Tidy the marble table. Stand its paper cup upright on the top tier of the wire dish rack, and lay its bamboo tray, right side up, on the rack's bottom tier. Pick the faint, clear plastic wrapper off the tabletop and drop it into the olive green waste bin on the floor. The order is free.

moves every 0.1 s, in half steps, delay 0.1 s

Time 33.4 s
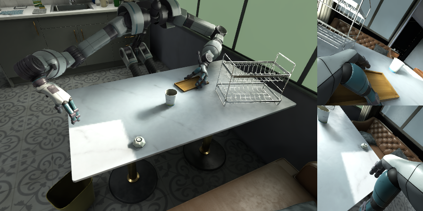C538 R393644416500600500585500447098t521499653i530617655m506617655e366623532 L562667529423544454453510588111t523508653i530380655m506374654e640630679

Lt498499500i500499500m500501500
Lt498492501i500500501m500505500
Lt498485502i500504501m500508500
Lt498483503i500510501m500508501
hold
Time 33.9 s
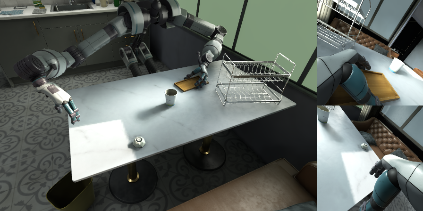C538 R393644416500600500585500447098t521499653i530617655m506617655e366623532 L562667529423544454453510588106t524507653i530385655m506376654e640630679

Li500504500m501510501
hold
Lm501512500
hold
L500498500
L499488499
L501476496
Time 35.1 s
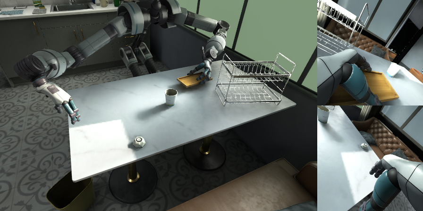C538 R393644416500600500585500447098t521499653i530617655m506617655e366623532 L567657530421543457457511590099t522503654i530395656m506374654e644617679

L580486520499516501500e514398500
L587488524499518501500
L592488526501520501500t500489502m500512501
L594486526501520501500
L596486524499518501500
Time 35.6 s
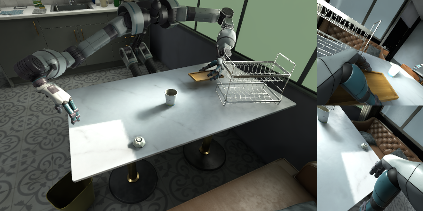C538 R393644416500600500585500447098t521499653i530617655m506617655e366623532 L589653536414541468470512595099t522504654i530395656m505374654e648592680

L596488524499518501500
L596488524500520503500
L596486521501518501500
L596490513500512500500
L591488496
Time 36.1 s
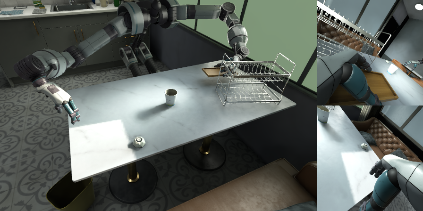C538 R393645416500600500585500447098t521499653i530617655m506617655e366623532 L615650544410539482486512598099t522504655i530395656m505375654e648584678

L577494470500492497500
L560496447500478494500
L539500434499470493500
L521502432499468493500
L511504448500472494500
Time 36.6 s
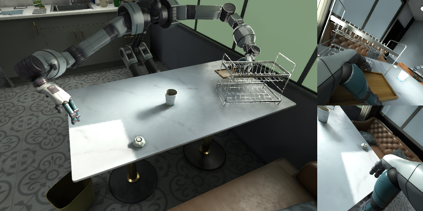C538 R393645416499600500585500447098t521499653i530617655m506617655e366623532 L633648537412541475479513597099t522504655i530395656m505375654e648585672

L506502466500482497500
L502502484500490497500
hold
L499498499
hold
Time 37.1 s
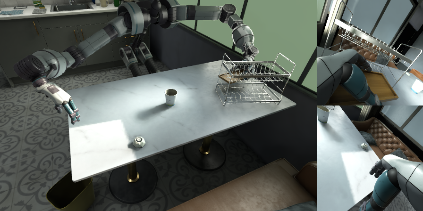C538 R393645416500600500585500447098t521499653i530617655m506617655e366623532 L636649526419544461464514592099t522504655i530395656m505375654e648586672

hold
L500500497
L500500489499498501500
L500502477e498498477
L502504459501494501500e496498465
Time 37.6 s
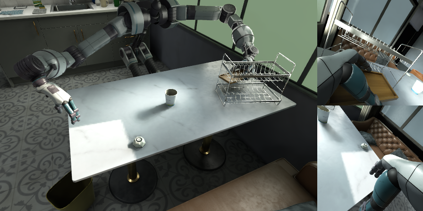C538 R393644416500600500585500447098t521499653i530617655m506617655e366623532 L636649526419544461463514592099t522504655i530395656m505375654e648586671

L501502443503492500500
L501504438503490500500
L502502436501490501500
L502506442506492503500
L502510448510496504500
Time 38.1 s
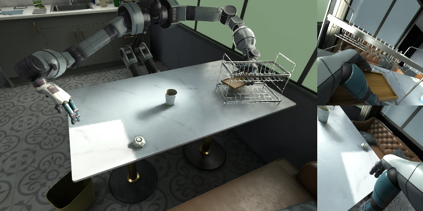C538 R393644416499600500585500447098t521499653i530617655m506617655e366623532 L637650511422544456457513589099t522504655i530395656m505375654e646587659

L502512453517500509500
L499514459522504512500
L501512460521506510500
L501512463518508507500
L501510466508510506500
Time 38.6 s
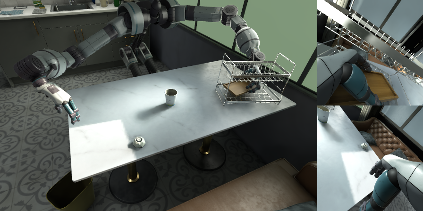C538 R393645416499600500585500447098t521499653i530617655m506617655e366623532 L637653499417543464458495591099t522504655i530395656m505375654e641583640

L499504467497512503500
L496506470489514500500
L495506472483514497500
L495512480485512496500
L495514489487508496500
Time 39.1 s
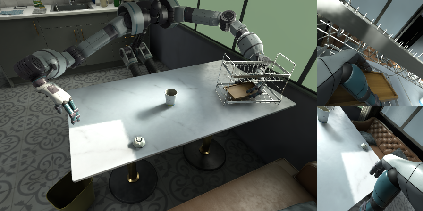C538 R393645416499600500585500447098t521499653i530617655m506617655e366623532 L636655490413541473469497595099t522504655i530395656m505375654e634591625

L496516496489506497500
L497518500489506497500t501489501
L499516499490506496500
L499514499492504497500
hold
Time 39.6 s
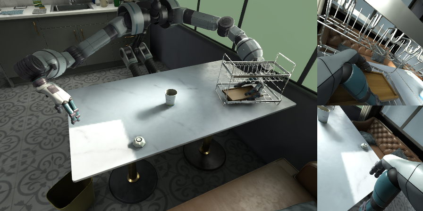C538 R393644416500600500585500447098t521499653i530617655m506617655e366623532 L635659489413542475476509597098t523503654i530395656m505375654e631599621

hold
Lt498486502i500501500m501511500
L500502500
L499502499500502500500t499490501m501508500
Lt500497500m500503500
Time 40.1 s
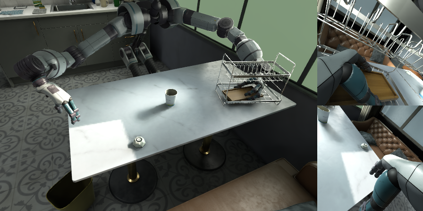C538 R393644416500600500585500447098t521499653i530617655m506617655e366623532 L635660489413542475477511597098t523503654i530395656m505374654e631601621

Lt500501500i500499500m500501501
Lt500502500i500498500m500500501
hold
Lt500501500i500498500m499500500
Lt500503500i500496500m499498500
Lt499507499i500489500m500497500
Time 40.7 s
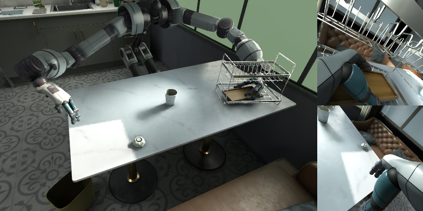C538 R393644416500600500585500447098t521499653i530617655m506617655e366623532 L635660489413542475478511597102t524505654i530393656m505372655e631601620

Lt499506498i500485500
Lt499504499i500486499m501499500
Lt499502500i500491499
Li500493498
hold
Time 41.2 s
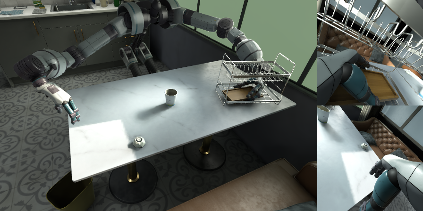C538 R393644416500600500585500447098t521499653i530617655m506617655e366623532 L635660489413542476478511597119t523512652i530373655m506369655e631601620

Lt499502499
hold
hold
Lt499501500
hold
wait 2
